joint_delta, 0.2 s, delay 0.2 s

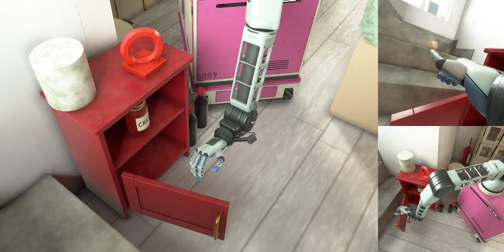R joints 4 81 -8 85 -136 60 -156, 1013 -301 385, 64 -27 -72, 25 -81 52, 0, tips 69 64 64, 18 60 106, 3 60 106, -11 61 102, -23 62 92. Camera 1551 -399 1193, -67 6 -74, 11 99 -2

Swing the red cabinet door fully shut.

R435602338365434342566500t500500500i500500500m500500500r501501501l500501500
